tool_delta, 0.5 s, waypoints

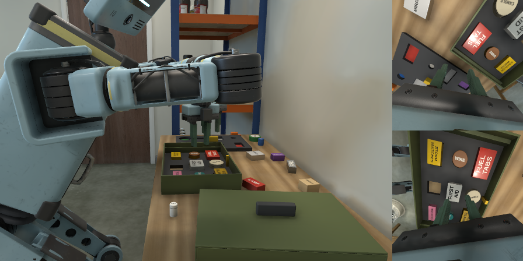R 16 241 854, 0 100 0, 87 0 49, 35. L 59 241 1026, 0 100 1, -88 1 -47, 47. Base. Camera 341, 0 23 97, 100 -1 0

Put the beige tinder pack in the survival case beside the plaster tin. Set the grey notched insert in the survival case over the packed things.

R500500500500500500500 L500500500500500500500 B499468619
